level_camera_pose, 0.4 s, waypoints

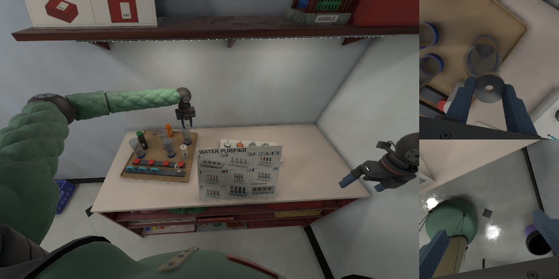R 539 503 235, 0 100 0, 99 0 -12, 110. L -143 630 701, 0 100 0, 96 0 28, 36. Base. Head 7 47. Camera 819, 0 74 68, 100 0 0
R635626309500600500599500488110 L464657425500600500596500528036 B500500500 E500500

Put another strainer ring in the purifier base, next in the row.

L500658418499600500597501523026
